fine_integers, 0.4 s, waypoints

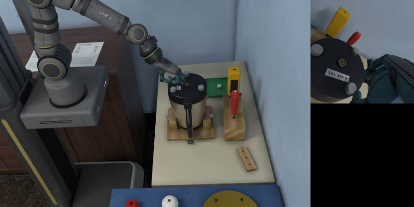R 469 -51 232, -1 0 -100, 90 -43 -1, 17, tips 13 19 90, 14 61 91, 5 37 63. Base. Camera 550 -928 952, -13 73 -67, 99 6 -13
46878,-5097,23179,-26522,-16695,140,1747,1339,1860,9048,1391,6073,9108,537,3663,6271,0,0,0

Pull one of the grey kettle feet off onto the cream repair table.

46824,-5105,21483,-28560,-13145,68,1730,1343,1845,9052,1392,6089,9114,537,3725,6224,-3,-2,-1
